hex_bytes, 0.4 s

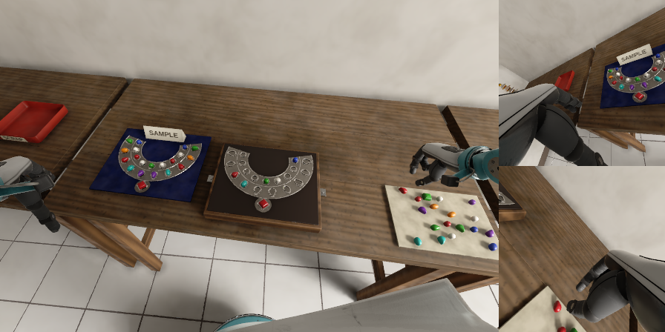R 431 509 352, 0 100 2, -3 -2 100, 10, tips 15 29 124, 15 64 126, 6 43 74. L -372 394 218, -1 100 2, 53 2 -85, 96, tips 15 12 123, 21 -106 124, 4 -106 125. Base. Head -12 53. Camera 593, 0 80 60, 100 0 0

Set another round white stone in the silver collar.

4416CD8AB80E7F49B3E5A800800800800800800800800800800800800800800800000800800800800800800800800800800800800800800
